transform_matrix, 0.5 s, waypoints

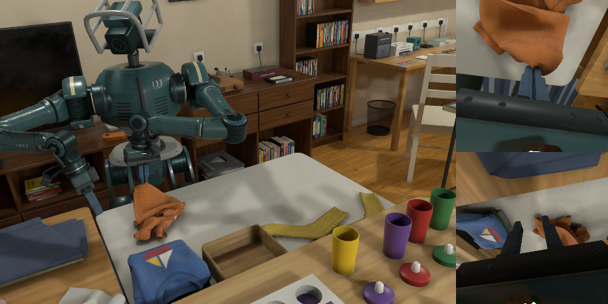R 437 -195 906, 17 25 -95, -97 -14 -21, 35. L 280 -47 876, 10 -10 -99, 17 -98 12, 3. Base. Camera 1443 -96 1496, -87 26 -42, 31 95 -6
right matrix: 0.182 -0.969 0.167 0.437 -0.957 -0.136 0.255 -0.195 -0.224 -0.206 -0.952 0.906; gripper: 0.035
left matrix: 0.979 0.175 0.103 0.280 0.185 -0.977 -0.102 -0.047 0.083 0.119 -0.989 0.876; gripper: 0.003
base: 0.000 0.000 0.000

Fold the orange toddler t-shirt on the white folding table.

right matrix: 0.179 -0.983 0.042 0.390 -0.952 -0.162 0.260 -0.173 -0.249 -0.087 -0.965 0.885; gripper: 0.032
left matrix: 0.983 0.166 0.082 0.304 0.180 -0.961 -0.211 -0.001 0.044 0.222 -0.974 0.904; gripper: 0.005
